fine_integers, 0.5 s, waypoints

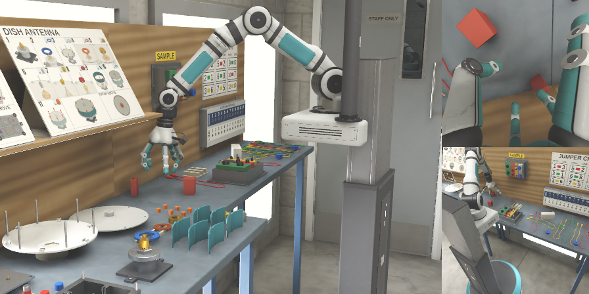R 567 360 97, 11 6 -99, 89 43 13, 85, tips 0 -50 147, 113 -37 129, 30 41 147, -30 41 147, -113 -37 129. Base. Camera -515 1938 540, 46 -87 -19, -88 -47 0
56744,36024,9699,16385,25996,1694,8510,0,-5039,14692,11286,-3686,12903,2987,4095,14679,-2988,4080,14685,-11264,-3671,12904,0,0,0

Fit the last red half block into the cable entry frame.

58906,40493,8114,15987,26121,1873,8549,0,-5023,14691,11216,-3628,12947,3012,4092,14677,-3017,4102,14689,-11269,-3682,12895,6,0,-1
